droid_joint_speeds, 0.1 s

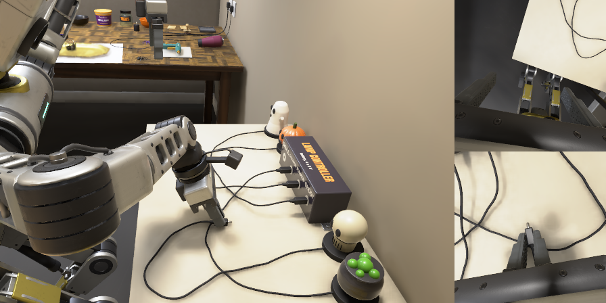R joints 125 53 -123 124 -101 71 -98, 442 -227 20, 41 -9 -91, -20 -98 1, 12. L joints 153 36 -118 94 -41 101 -130, 364 175 256, 0 0 -100, 0 -100 0, 110. Torso joints 221. Base. Camera 273 -756 519, 27 81 -52, 96 -27 7

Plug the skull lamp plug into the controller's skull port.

[-0.01, -0.02, 0.00, -0.02, 0.00, 0.00, 0.00, 1.00, 0.00, 0.00, 0.00, 0.00, 0.00, 0.00, 0.00, 0.00, 0.000, 0.000, 0.000, 0.00]
